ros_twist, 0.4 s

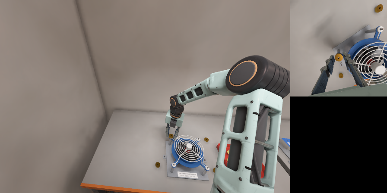R 507 25 918, 0 0 -100, -31 -95 0, 35. Base. Camera 7 144 1575, 81 9 -59, 11 -99 0

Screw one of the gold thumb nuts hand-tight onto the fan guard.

twist: {linear: {x: 0.000, y: 0.000, z: 0.000}, angular: {x: -0.01, y: 0.00, z: 1.15}}
gripper: {position: 0.020}
cmd_vel: {linear: {x: 0.000, y: 0.000}, angular: {z: 0.000}}
